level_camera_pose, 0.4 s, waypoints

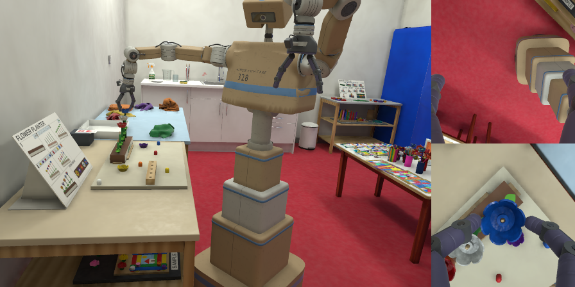R -491 332 1807, -16 98 12, 60 0 80, 47, tips 0 -32 146, 0 31 147. L 256 87 1006, 0 100 0, -75 0 67, 126, tips 0 75 146, 0 -74 147. Base. Camera 562, 1 27 96, 100 -5 0
R377583702484598512560500580047t500500500i500500500 L564522501500600500425500567126t500500500i500500500 B500500500

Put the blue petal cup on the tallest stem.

R377584702484598512560500580045t500501500i500498499
